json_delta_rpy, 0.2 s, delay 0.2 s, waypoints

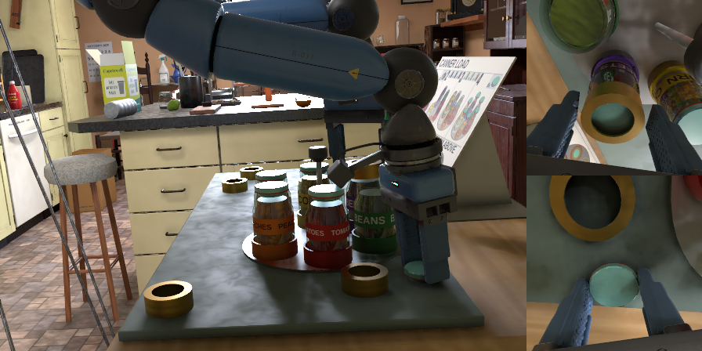R 667 -227 32, 10 3 -99, -28 96 0, 47. L 622 -29 117, 5 10 -99, -88 48 0, 68. Base. Camera 511 -881 290, -5 98 -20, 100 4 -7

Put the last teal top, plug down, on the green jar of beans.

{"right": {"position": {"x": 0.0, "y": 0.0, "z": -2.0}, "rotation": {"roll": -0.1, "pitch": 0.4, "yaw": 0.1}, "grip": 0.45}, "left": {"position": {"x": 0.0, "y": 0.0, "z": 24.0}, "rotation": {"roll": -0.8, "pitch": 0.1, "yaw": 10.3}, "grip": 0.41}, "base": {"forward": 0.5, "left": -0.5, "turn_left": 0.0}}
